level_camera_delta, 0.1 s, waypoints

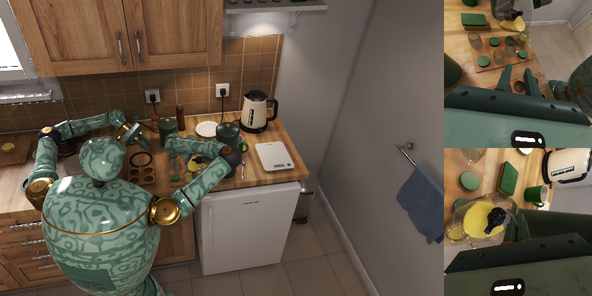R -83 1055 1161, 51 66 55, 46 -75 47, 3. L -343 1054 1182, 74 62 -26, -29 -5 -96, 27. Base. Camera 1215, 2 67 74, 100 -2 0

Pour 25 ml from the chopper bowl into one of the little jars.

R499499500500500500497 B500501500
